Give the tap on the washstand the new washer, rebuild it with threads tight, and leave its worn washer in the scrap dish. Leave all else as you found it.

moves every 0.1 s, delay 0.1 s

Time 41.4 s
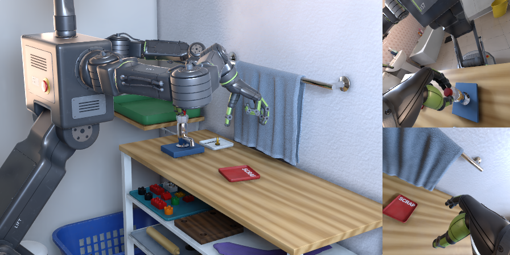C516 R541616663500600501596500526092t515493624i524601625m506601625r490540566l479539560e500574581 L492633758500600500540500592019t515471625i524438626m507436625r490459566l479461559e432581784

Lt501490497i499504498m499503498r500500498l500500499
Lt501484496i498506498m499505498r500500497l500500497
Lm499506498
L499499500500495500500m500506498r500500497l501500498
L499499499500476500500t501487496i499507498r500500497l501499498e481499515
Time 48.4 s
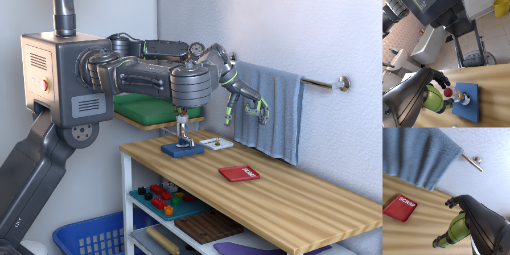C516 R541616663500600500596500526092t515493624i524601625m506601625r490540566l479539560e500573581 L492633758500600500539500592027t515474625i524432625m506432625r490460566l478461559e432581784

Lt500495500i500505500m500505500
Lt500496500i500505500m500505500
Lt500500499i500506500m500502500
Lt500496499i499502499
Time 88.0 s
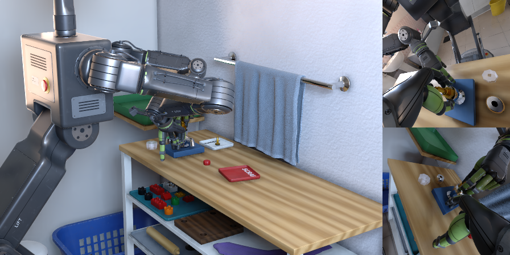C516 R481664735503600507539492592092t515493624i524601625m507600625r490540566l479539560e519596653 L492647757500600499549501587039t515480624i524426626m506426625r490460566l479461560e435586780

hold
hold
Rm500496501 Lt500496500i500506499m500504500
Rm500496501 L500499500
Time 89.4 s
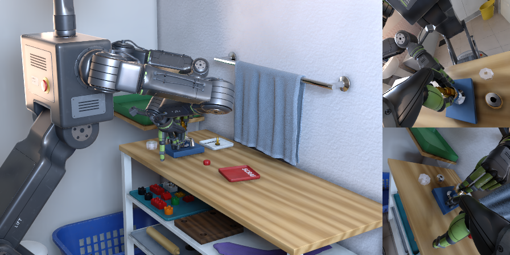C516 R481664735503600507539492592092t515493624i524601625m506601625r490540566l479539560e519596653 L492646758500600500550500586021t515472624i524436625m506435625r490460565l479461559e436586780

L500499500500495500500t501481494r500500497l501500497
L500500500500475499500i498511497m499511496r500500497l501500497e482499518
L500500500501454499500m500511496r500500497
Rm500495501 L500499500501445499500r500500497l500500498
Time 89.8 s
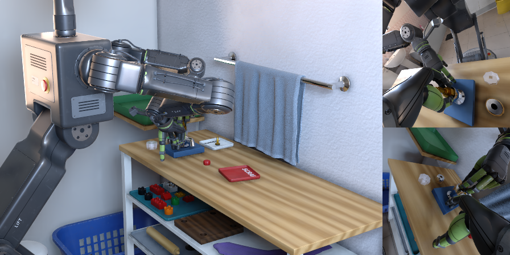C516 R481664735503600507539492592092t515493624i524601625m506601625r490540566l479539560e519596653 L492646758500600501518499598019t516471624i524438625m506436625r490460561l479461555e428586787

L500499501500443499500r500500497l500500498e453495532
L500500501500445498500
L500499501500449498500r500499498l500499498e466480519
L500499501499458498500
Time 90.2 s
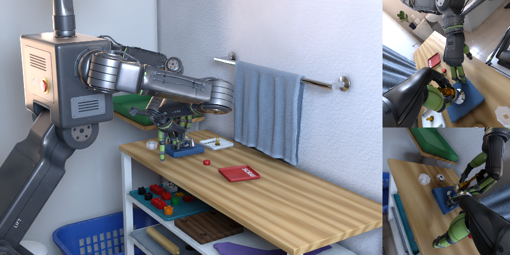C516 R481664735503600507540492592092t515493624i524601625m506601625r490540566l479539560e519596653 L492646757499600501442499581019t516471624i524438625m506436625r491460558l479460553e411581798

Re500500501 L500499501499466499500e488475506
L500499502500470499500r499499498l500499499
Rm500495502 L500499501501472500500
L500499501500472500500e499493500
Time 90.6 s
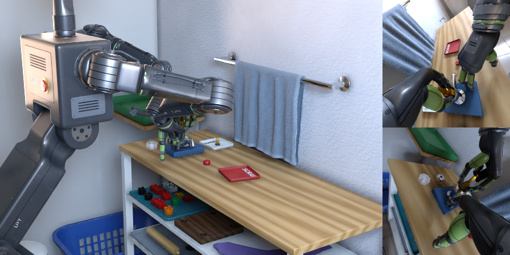C516 R481664735503600507539492592092t515493624i524601625m506601625r490540566l479539560e519596653 L492647757499600500412500547019t516471624i524438625m506436625r490459556l478459552e408571799

L500499501500471500500r500498499l500499499e494512503
L499499501500471499500
L499498501501470499500
L500498500501465500500
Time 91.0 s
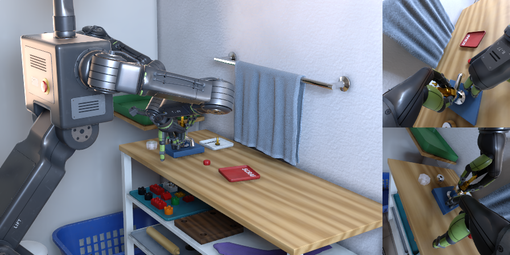C516 R481664735503600507539492592092t515493624i524601625m506600626r490540566l479539560e520596653 L492646757500600500400500505019t516471624i524438625m506436625r490457556l478458551e407576800

L500499500500458500500
L500498500500452500500e527512487
L500498500500447500500e536509481
Rm500496501 L500498500501444500500
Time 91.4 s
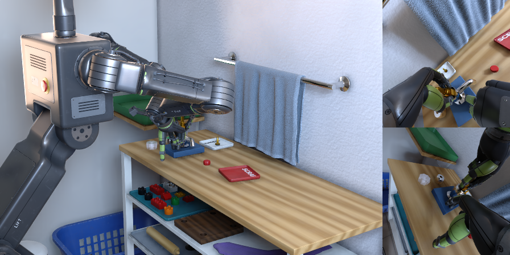C516 R481664735503600507539492592092t515493624i524601625m506600626r490540566l479539560e519596653 L493647758500600499420499440019t516471624i524438625m506437625r490457556l478458551e418581795

L499498500501443500500e541513471
L499498500501443500500e539508469
L499498500501444500500e538496467
L499498499501444500500e536484466
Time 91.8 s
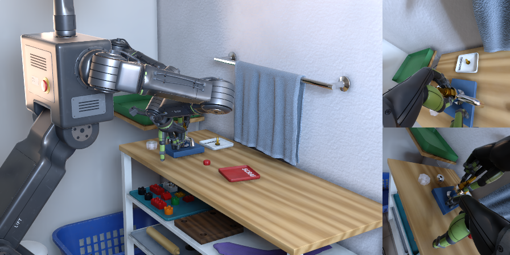C516 R481664735503600507539492592092t515493624i524601625m506600625r490540566l479539560e519596653 L493647758500600500492500400019t515471624i524438625m506436625r490457556l478458551e434584782

L499498499500444500500e529481469
L499497499500454500500e521485475
Rm500496500 L499497499500476500500
hold
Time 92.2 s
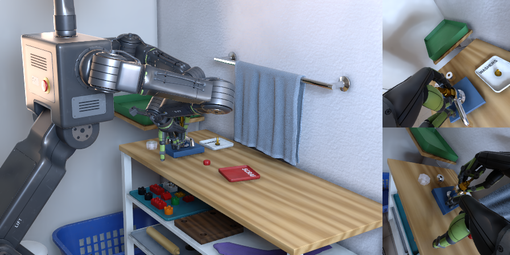C516 R481664735503600507539492592092t515493624i524601625m506600625r490540566l479539560e520596653 L493647758499600500553501415019t515471624i524438625m506436626r490457556l478458551e443578772

hold
Rm500496501
Lt500490497i499506498m500506497
Rm500496502 Lt500499500i500501500m500501500
Lt500502500i500498500m500498500
Lt500504500i500496500m500496500
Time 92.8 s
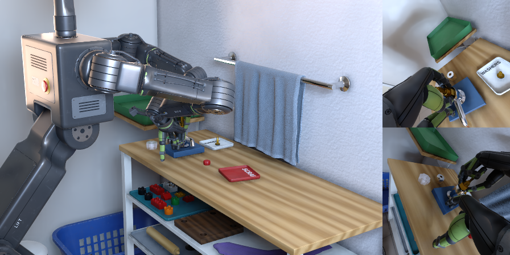C516 R481664735503600507539492592092t515493624i524601625m507601625r490540566l479539560e520596653 L493646758500600500553500415022t515472624i524436626m506434626r490457556l478458551e444578772

Lt500509500i500490499m500491499r500501502l500501501
Li499490499m500491499r500502504l500502504
Rm499495502 Lt500505500m500495499r500503505l501503504
Li500498500m500499500r500501506l501501505
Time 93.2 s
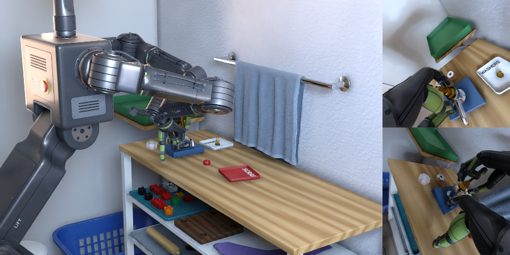C516 R481664735503600507539492592093t515493624i524601625m506601625r490540566l479539560e520596653 L493646757500600500552500415040t515480624i524425625m506425625r490459559l478460554e444578772

L499500501500510500500m500501500e498494503
L500500501500532500500i500501500r500500504l500500503
L500499500500550500500i500501500
L498500500500556500500r500500502l500500502e478482525
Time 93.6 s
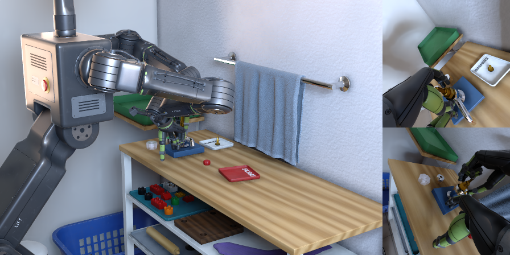C516 R481664735503600507539492592092t515493624i524601625m506601626r490540566l479539560e519596653 L493646758500600500513500401040t515481624i524426625m506426625r490460565l478461558e440574777

Rm500495501 L498499500500556500500
L499499500500556500500r500500501l501500501e469482527
L499499500499556501500
L498499500499556501500e461489527
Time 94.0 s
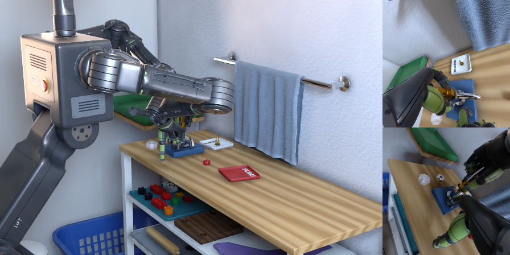C516 R481664735503600508539492592092t515493624i524601625m506600625r490540566l479539560e520596653 L493647758499600500434500425040t515481624i524426625m506426625r490460566l479461559e427567788

L499499500500555500500
Rm500496500 L499499500500555500500e468489517
L499499501499548500500
L500498502499533499500
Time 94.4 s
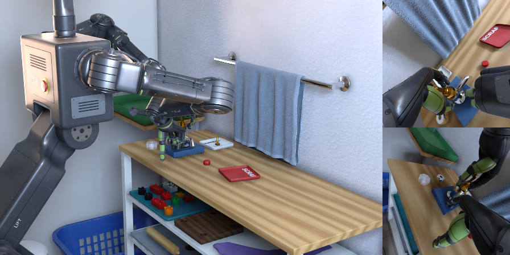C516 R481664735503600507540492592092t515493624i524601625m506600625r490540566l479539560e519596653 L492646758499600500400499494040t515481624i524426625m506426625r490460566l479461559e413561796

L501499501499521499500
L501499500500517500500e504483494
Rm500496502 L500499499500517500500
L500498500500516500500e509483490
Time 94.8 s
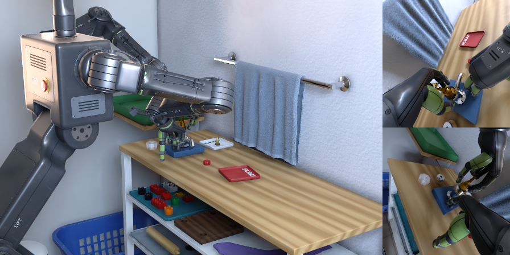C516 R481664735503600507540492592092t515493624i524601625m506601625r490540566l479539560e519596653 L492646758500600500403500524040t515481624i524426625m506426625r490460566l479461559e414555793

L501499501501516500500e502497498
L501500500501518500500e492521510
L499501499500520500500e484541518
L498500500500522500500e485548516
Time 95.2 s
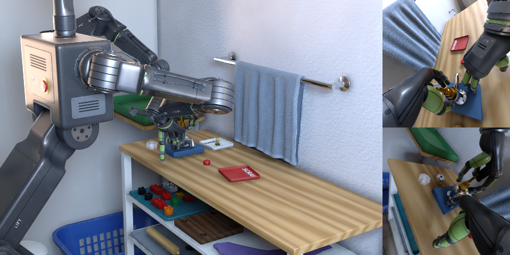C516 R481664735503600507539492592093t515493624i524601625m506601625r490540566l479539560e519596653 L493646757500600500413500549040t515481624i524426625m506426625r490460566l479461559e412562796

Rm500495501 L498500501500523500500e489544510
Re500501500 L499500500500523500500e496540504
L500500498500530501500e506542497
L499500499501541501500e517538490
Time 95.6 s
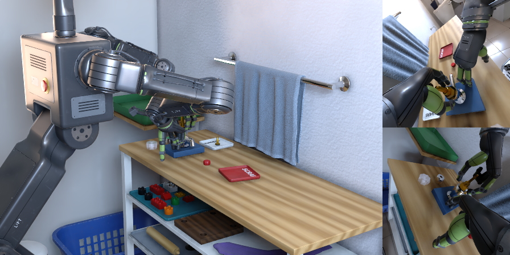C516 R481664735503600507540492592092t515493624i524601625m506600625r490540566l479539560e519596653 L492646758500600500437500578040t515481624i524426625m506426625r490460566l479461559e410580798

L499500499500550501500
Rm500496502 L500499499500555500500
L500499499500557500500
L499498499500557501500e548495463
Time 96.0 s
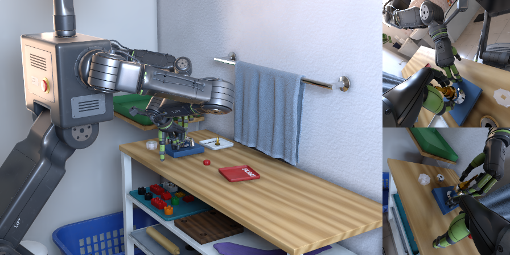C516 R481664735503600507539492592092t515493624i524601625m506600625r490540566l479539560e519596653 L492647758500600499511500599040t515481624i524426625m506426625r490460566l479461559e425588789

L499497499501546501500
L500497500501524500500
hold
L499499501501501500500
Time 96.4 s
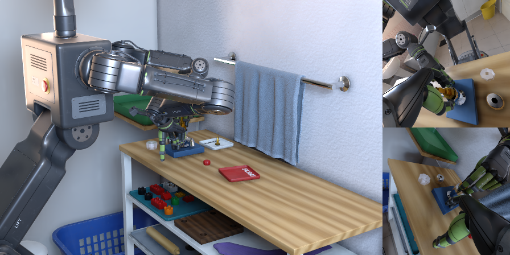C516 R481664735503600507539492592092t515493624i524601625m506601626r490540566l479539560e519596653 L492646758500600499550501586040t515481624i524426625m506426625r490460566l479461559e435586780

hold
Lt500496500i500504500m500505500
Rm500496501
Lt500496500i500504500m500505500
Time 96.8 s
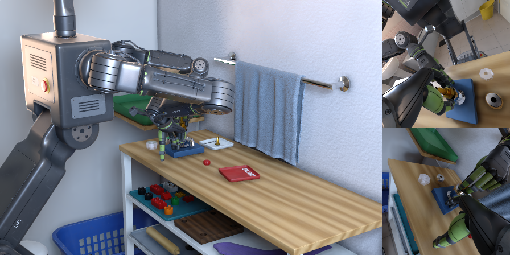C516 R481664735503600507539492592092t515493624i524601625m506600626r490540566l479539560e519596653 L492646758500600500551500586033t515478624i524429625m506430625r490460566l479461559e436586780

Lt500497500i500504500m500505500
Lt500497500i500504500m500504500
Rm500496500 Lt500497500i500504500m500505500
Lt500497500i500504500m500505500
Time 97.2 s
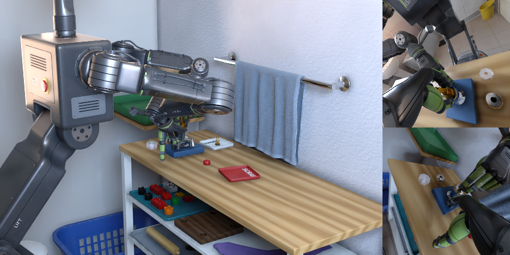C516 R481664735503600507539492592092t515493624i524601625m506601625r490540566l479539560e519596653 L492646758500600500551500586025t515474624i524434625m506435625r490460566l479461559e436586780

Lt500497500i500504500m500502500
Lt500496500i500504500m500499500
Lt499500500i499500500m500501499
Rm500495502 Lt500493498i499503499m500506498r500500499
Lt501487496i499506498m500509497r500500497l500500497
L500499500500489500500t501486496i499507498
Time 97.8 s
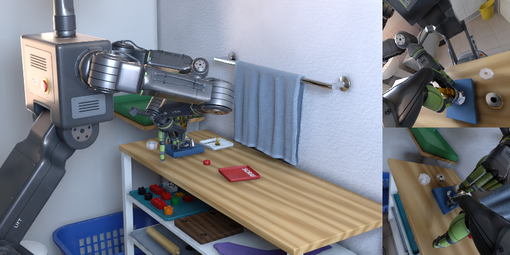C516 R481664735503600507539492592092t515493624i524601625m506601625r490540566l479539560e519596653 L492646758500600500551500586020t515472624i524437625m507436625r490460565l479461559e436586780

L500500500501467500500t501486496i499507498m499509497r500500497e477498522
L500500501501451499500t501485496i499507498r500500497l501499498
L500500501500444499500t501483495i499508497m499510496l501499498e455497534
L501500501500444499500t501482494i498510497m500512495r500500497l501499498
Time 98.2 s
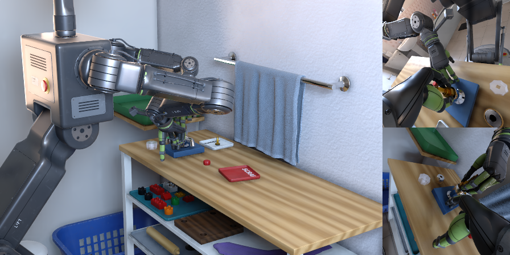C516 R481664735503600507539492592093t515493624i524601625m506601625r490540566l479539560e519596653 L492646758499600501490499600019t516471624i524437625m506436625r490460561l479460555e421585792

L501499502500447499500t501481494l500500498
Rm500494501 L501499501500452498500r500500497l500500498e471478516
L501499501500460498500l500500498
L501499502500468499500
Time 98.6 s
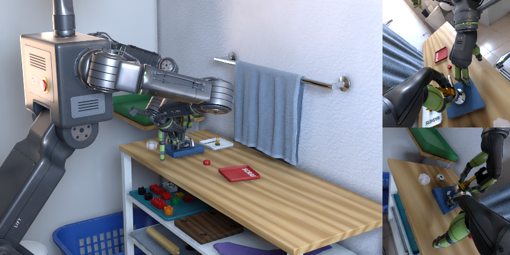C516 R481664735503600507540492592092t515493624i524601625m506600625r490540566l479539560e519596653 L492646757500600500428500570019t516471624i524437625m507437625r490460558l479460553e409578799

L501499502500471499500t500481494m499511496r499499498l500499499e497475501
Rm500495502 L500499501501472499500e498478500
L500499501501472500500e497497501
L500499501500472500500t499481494r500498499l500499499e496512502
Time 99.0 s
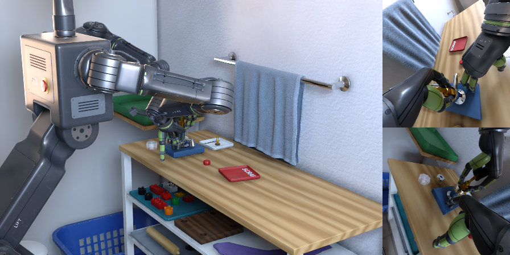C516 R481664735503600507539492592092t515493624i524601625m506601625r490540566l479539560e519596653 L492646757499600500406500534019t516471624i524437625m506437625r490459557l478459552e407571799

L500499501500471500500t499488497i499506498m499508497
L500498501501469500500
L500498501501462500500t499485496i499507498m500509497
Rm500495501 L500499501501456499500t499482494i499509497m500511495
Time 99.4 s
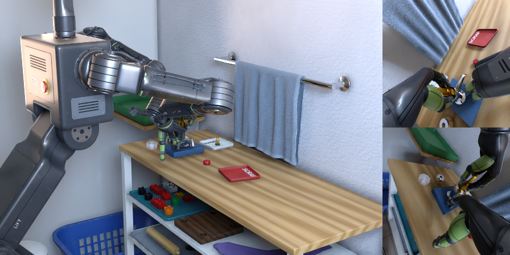C516 R481664735503600507539492592092t515493624i524601625m506600626r490540566l479539560e520596653 L492646758499600500401499486019t516471624i524437625m506437626r490457556l478458551e409577799

L500498500501450499500t500480494e530512485
L501498500500446500500i498509497
L501498500500444500500e541511474
L500498500501443500500i498507498
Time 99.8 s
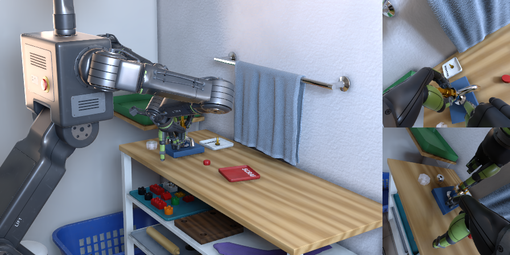C516 R481664735503600507539492592092t515493624i524601625m506600625r490540566l479539560e519596653 L493646758500600499440499420019t515472624i524439625m506437625r490457556l478458551e423583791

L500498500501443500500e539506468
L499498500501444500500e536494468
L499498500501444500500e533481468
L499498500500444500500e531477467
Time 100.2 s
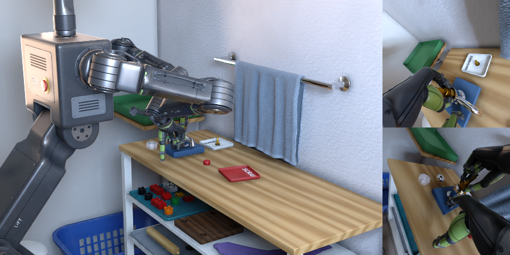C516 R481664735503600507539492592092t515493624i524601625m506600625r490540566l479539560e519596653 L493646758500600500519500402019t514471624i524438625m506436625r490457556l478458551e439581778

L500497499500460500500e519484477
L500497499500483500500
hold
hold
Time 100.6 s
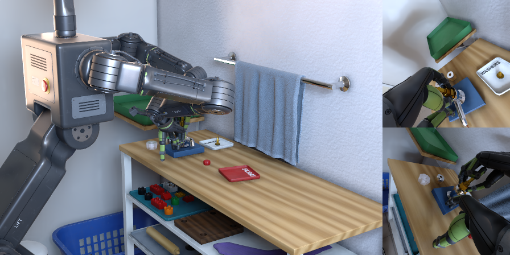C516 R481664735503600507539492592092t515493624i524601625m506600625r490540566l479539560e519596653 L493646758500600500553500415019t514470624i524438625m506436626r490457556l478458551e444578772

Rm500496501 Lt502488496i499506498m499509497
Lt500497499i500501499m500502499
Lt500502500i500499500m500499500
Lt500503500i500497500m500497500
Lt500506500i500493500m500494499r500500501l500500501
Lt501508500i499489500m500491499r500500503l500502503
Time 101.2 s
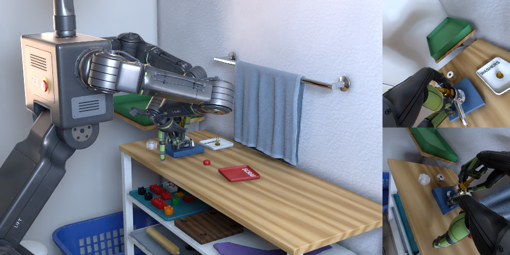C516 R481664735503600507539492592092t515493624i524601625m506601625r490540566l479539560e519596653 L493646758500600500553500415025t514473624i524434625m506432626r490457556l478458551e444578772

Li500492500m500494499r500501503l501502505
Li500497500r500502506l500501503
Rm499495501 L499500500500507500500r500501504l501502503
L499500500500528500500m500501500r500500504l501502503e492489511
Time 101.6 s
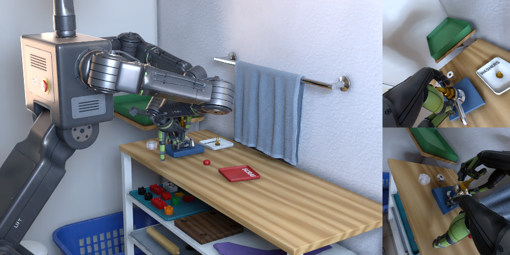C516 R481664735503600507539492592092t515493624i524601625m507601625r490540566l479539560e519596653 L493646758500600500552500414039t515480624i524426625m506426625r490459561l478460555e443577772

L499499501500547500500r500500502l501501504
L499499501500555500500r500500502e479480524
L498500500500556500500r500500502
L498499500500556500500e469484528
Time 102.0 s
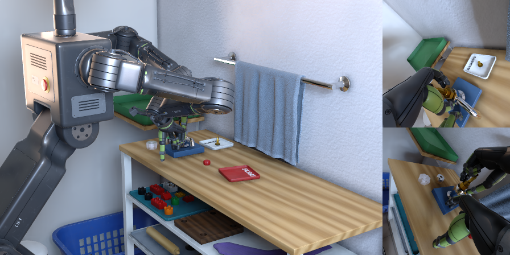C516 R481664735503600507539492592092t515493624i524601625m506601625r490540566l479539560e519596653 L493646758500600500485500401039t515480624i524426625m506426625r490459564l479461559e435570782

L499499500500556501500r500501501
Rm500495501 L499499500500556501500r500501501e462488527
L499499500499555500500
L499499500499555500500e467490518
